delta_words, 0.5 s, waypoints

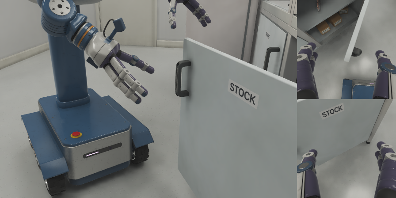R -11 211 586, 79 61 -9, -15 6 -99, 126, tips 0 -75 146, 12 74 147, -12 74 147. L 141 131 941, 34 78 -52, -82 -1 -57, 126, tips 0 75 145, 12 -74 147, -12 -74 147. Camera 874, 0 40 92, 100 1 0

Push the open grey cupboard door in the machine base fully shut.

R left 1 down 1 tipaway 0t500500500i500500500m500500500 L left 70 down 1 near 85 tipnear 5 cw 23 tipright 10
